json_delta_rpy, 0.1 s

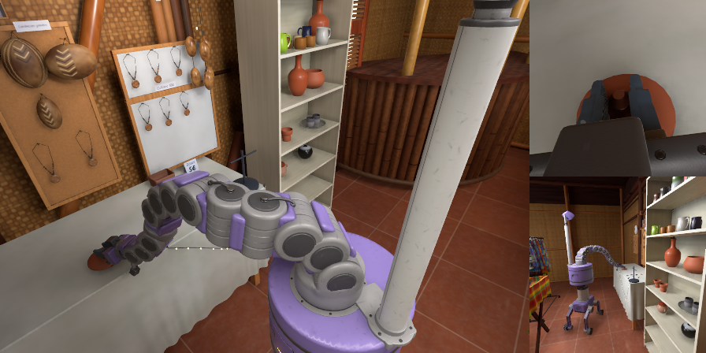R 613 -535 784, 68 -64 -35, -68 -73 1, 26. Base. Camera 317 369 1521, -29 -80 -52, -93 37 -4

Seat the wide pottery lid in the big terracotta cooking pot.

{"arm": {"grip": 0.00}}
